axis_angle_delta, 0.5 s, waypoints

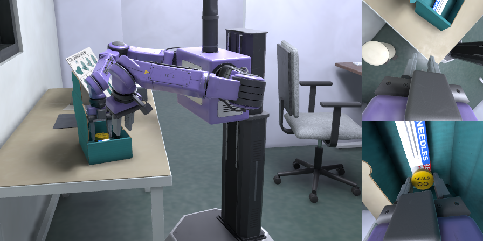R 487 -73 39, 0 0 -100, 100 0 0, 54. L 484 282 179, -1 -42 -91, -94 -30 15, 32. Base. Camera 758 1451 585, -35 -88 -31, -93 38 -2

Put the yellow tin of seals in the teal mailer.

right position: 0.0 -0.1 -0.4; rotation: 0.39 -0.84 -0.37 0.1; gripper: 6.7
left position: 0.0 0.0 0.0
